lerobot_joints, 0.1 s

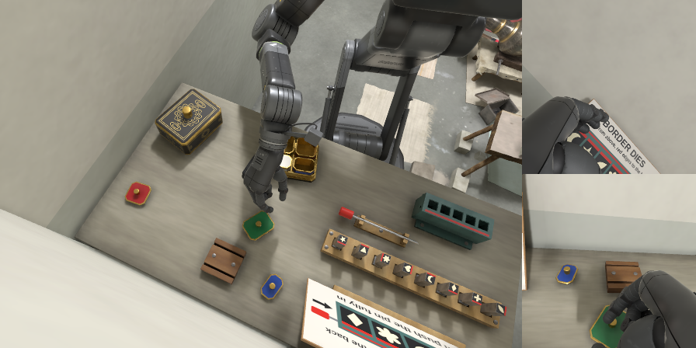R joints 6 32 -2 106 22 -65 59, 496 -335 890, 28 38 -88, 79 -61 -1, 13, tips 15 27 124, 15 66 125, 6 44 74, -10 40 66, -21 40 59. L joints 9 27 12 105 92 -47 34, 502 244 1104, 27 -96 1, -96 -27 -4, 96, tips 15 12 123, 21 -106 124, 4 -106 125, -13 -107 122, -28 -104 102. Torso joints 367. Base. Camera 735 -352 1580, -40 -3 -91, -14 99 3
{"right_j1.pos": 6.4, "right_j2.pos": 32.3, "right_j3.pos": -2.0, "right_j4.pos": 106.2, "right_j5.pos": 21.7, "right_j6.pos": -65.5, "right_j7.pos": 59.0, "right_grip.pos": 14, "right_thumb_x.pos": 15.1, "right_thumb_y.pos": 27.0, "right_thumb_z.pos": 123.9, "right_index_x.pos": 15.5, "right_index_y.pos": 66.4, "right_index_z.pos": 125.1, "right_middle_x.pos": 6.3, "right_middle_y.pos": 44.0, "right_middle_z.pos": 74.1, "right_ring_x.pos": -10.1, "right_ring_y.pos": 40.0, "right_ring_z.pos": 66.1, "right_little_x.pos": -21.5, "right_little_y.pos": 39.5, "right_little_z.pos": 59.2, "left_j1.pos": 8.6, "left_j2.pos": 26.6, "left_j3.pos": 11.9, "left_j4.pos": 104.5, "left_j5.pos": 92.3, "left_j6.pos": -46.7, "left_j7.pos": 34.1, "left_grip.pos": 100, "left_thumb_x.pos": 15.0, "left_thumb_y.pos": 12.0, "left_thumb_z.pos": 123.1, "left_index_x.pos": 21.1, "left_index_y.pos": -105.6, "left_index_z.pos": 124.2, "left_middle_x.pos": 4.0, "left_middle_y.pos": -106.2, "left_middle_z.pos": 125.3, "left_ring_x.pos": -12.6, "left_ring_y.pos": -106.9, "left_ring_z.pos": 121.5, "left_little_x.pos": -28.1, "left_little_y.pos": -104.4, "left_little_z.pos": 102.2, "t1.pos": 367.3, "forward.pos": 0.0, "left.pos": 0.0, "turn_left.pos": 0.0}

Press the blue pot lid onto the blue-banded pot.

{"right_j1.pos": 15.4, "right_j2.pos": 30.4, "right_j3.pos": -5.7, "right_j4.pos": 95.6, "right_j5.pos": 23.4, "right_j6.pos": -62.0, "right_j7.pos": 54.8, "right_grip.pos": 14, "right_thumb_x.pos": 15.3, "right_thumb_y.pos": 26.8, "right_thumb_z.pos": 123.9, "right_index_x.pos": 15.4, "right_index_y.pos": 66.6, "right_index_z.pos": 125.0, "right_middle_x.pos": 6.2, "right_middle_y.pos": 43.3, "right_middle_z.pos": 74.2, "right_ring_x.pos": -10.3, "right_ring_y.pos": 40.1, "right_ring_z.pos": 65.9, "right_little_x.pos": -21.2, "right_little_y.pos": 39.5, "right_little_z.pos": 59.2, "left_j1.pos": 8.6, "left_j2.pos": 26.6, "left_j3.pos": 11.9, "left_j4.pos": 104.5, "left_j5.pos": 92.4, "left_j6.pos": -46.8, "left_j7.pos": 34.0, "left_grip.pos": 100, "left_thumb_x.pos": 15.0, "left_thumb_y.pos": 11.9, "left_thumb_z.pos": 123.1, "left_index_x.pos": 21.1, "left_index_y.pos": -105.6, "left_index_z.pos": 124.2, "left_middle_x.pos": 4.0, "left_middle_y.pos": -106.2, "left_middle_z.pos": 125.3, "left_ring_x.pos": -12.6, "left_ring_y.pos": -106.9, "left_ring_z.pos": 121.5, "left_little_x.pos": -28.1, "left_little_y.pos": -104.4, "left_little_z.pos": 102.2, "t1.pos": 367.3, "forward.pos": 0.0, "left.pos": 0.0, "turn_left.pos": 0.0}
